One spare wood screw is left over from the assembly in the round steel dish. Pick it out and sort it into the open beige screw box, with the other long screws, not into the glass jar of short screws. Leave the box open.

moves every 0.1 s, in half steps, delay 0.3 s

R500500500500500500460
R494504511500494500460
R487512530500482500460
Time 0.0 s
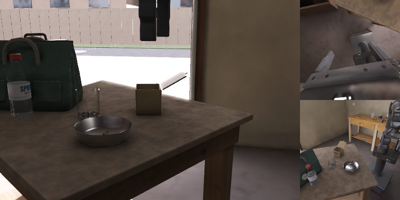C516 R499509364500600500522500598110e598449378

R479524552500472500460
R471534568500466500460
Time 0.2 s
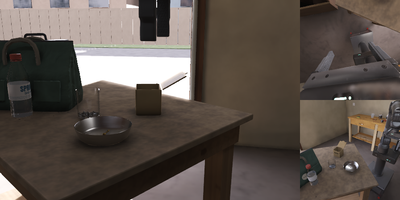C516 R499509365500600500520500598106e598449378

R466540579500462500460
R464542586499458501460
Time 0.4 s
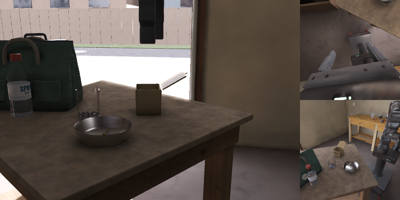C516 R497512370500600500510500599088e596449379

R463544590500454500463
R463546590500452500500
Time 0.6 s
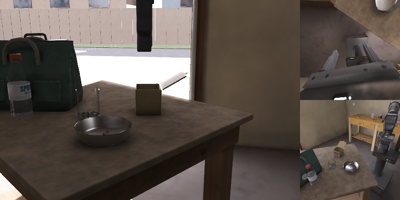C516 R493516378500600500496500600070e593450380

R463548588501450501500
R463550588501448501500
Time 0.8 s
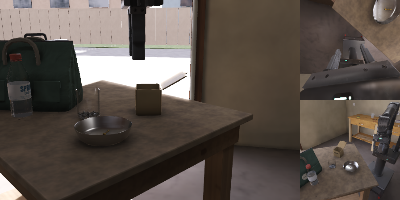C516 R489521388500600500479500598052e588451381

R463552585501448501500
R464552586500448500500
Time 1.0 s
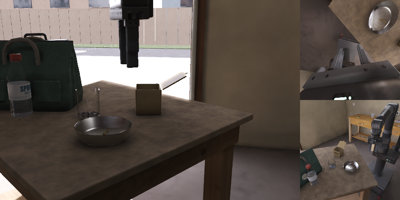C516 R485526397500600500462500592034e583452383

R466554585500448500500
R466558582501450501500
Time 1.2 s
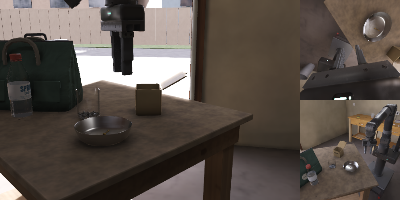C516 R481531407500600500445500583033e577455386

R467562578500452503500
R467564575500454503500
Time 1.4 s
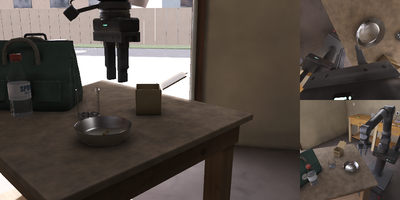C516 R478537416501600500430501571033e571457390

R470568572501458501500
R474570562501462501500
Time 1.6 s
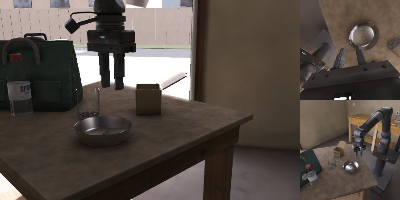C516 R474544424500600500418500558033e566460394

R480570548500466500500
R486562534500472500500
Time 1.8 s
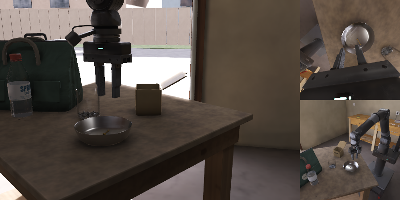C516 R471551432500600500410500544033e561464399

R493548518501482501500
R496534507501492501500
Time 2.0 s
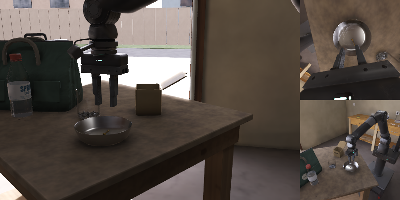C516 R468558437500600500405500532033e557468403

R500520503
hold
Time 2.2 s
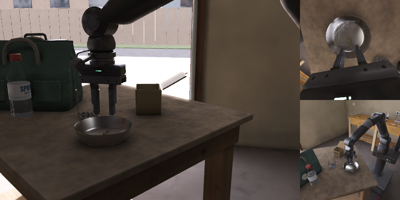C516 R467564439500600500403500525033e555470406

hold
hold
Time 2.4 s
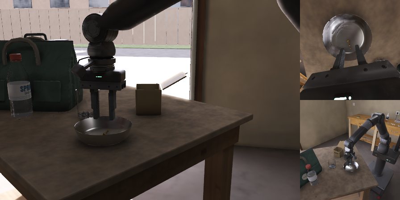C516 R467567440500600500403500523033e554471406

R500502500500500500490
R501514499
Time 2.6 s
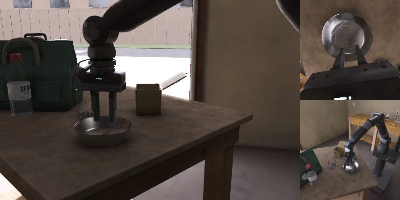C516 R467567440500600500403500524033e554471406

R504528499500498500500
R504534499
R504532499500498500500
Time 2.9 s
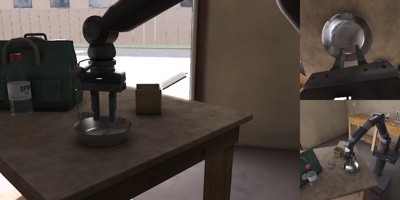C516 R467567440500600500403500524033e554471406

R500528500
R500522500
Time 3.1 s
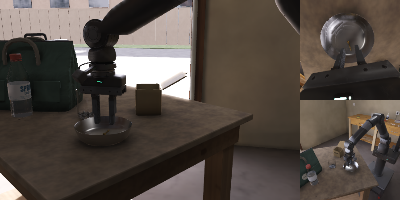C516 R468571440500600500403500523023e553472407

R500516500
R500508500
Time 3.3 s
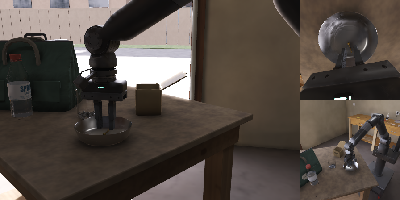C516 R468574440500600500403500522023e552473407

R500506500
hold
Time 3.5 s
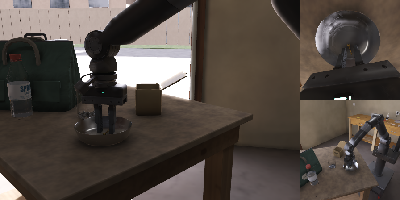C516 R468576440500600500402500522023e552473407

hold
R500502500
R500498500500500500476
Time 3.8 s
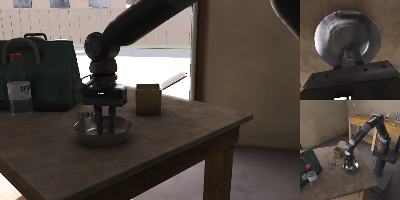C516 R468576440500600500402500522023e551473407

hold
hold
R500498500
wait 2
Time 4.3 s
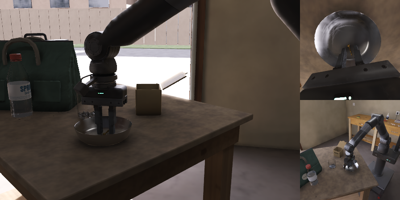C516 R468576440500600500402500522016e551473407

R500496500
R500484500
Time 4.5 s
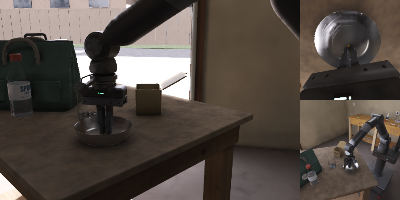C516 R468576440500600500402500522003e552473407

R501466501500504500500
R503444506500516500500
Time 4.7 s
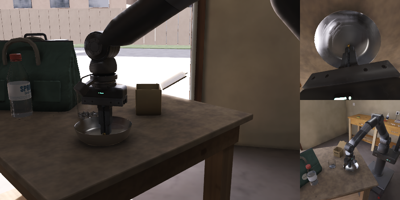C516 R468576440500600500402500522002e552473407

R507424513500530500500
R514410528500540500500
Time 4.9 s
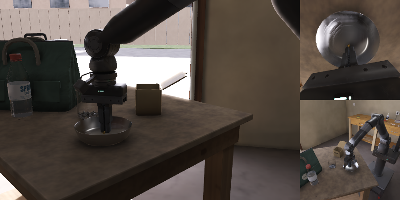C516 R468573440500600500403500523002e553472407

R524408544499548499500
R534416562499554499500
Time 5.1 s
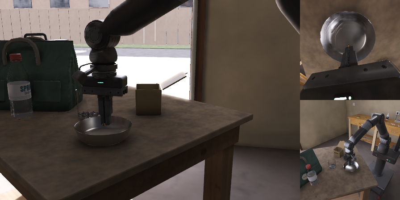C516 R469565441500600500406500533002e555470405

R541432578500558500500
R546450589500560500500e514494511
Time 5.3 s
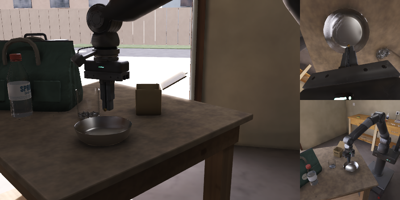C516 R471555445500600500413500549002e558468405

R550464596500560500500
R550478599500560500500
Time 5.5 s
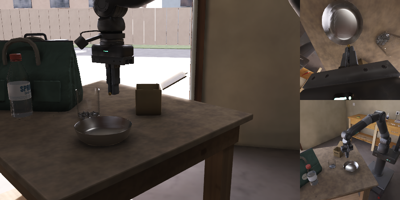C516 R475547453500600500425500567002e561466406

R552488601500560500500
R550498596500556500500
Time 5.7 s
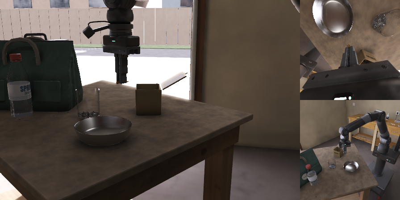C516 R481543463500600500442500581002e562466408

R548506591501550499500
R538514575501544499500
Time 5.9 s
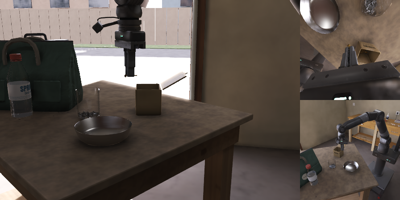C516 R486542474500600500462500592002e562467411

R529522558500536500500
R518524535500522500500
